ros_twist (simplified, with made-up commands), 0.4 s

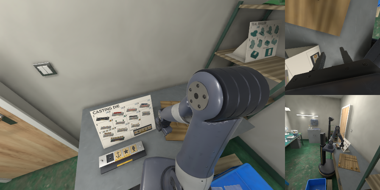R 329 78 112, 3 -4 -100, -78 -63 0, 50. Base. Head 9 45. Camera 21 167 765, 70 11 -71, 16 -99 0

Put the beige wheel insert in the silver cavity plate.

twist: {linear: {x: 0.196, y: -0.233, z: -0.009}, angular: {x: -0.01, y: -0.02, z: 0.25}}
gripper: {position: 0.050}
cmd_vel: {linear: {x: 0.000, y: 0.000}, angular: {z: 0.000}}
head: {pan: 0.00, tilt: 0.00}
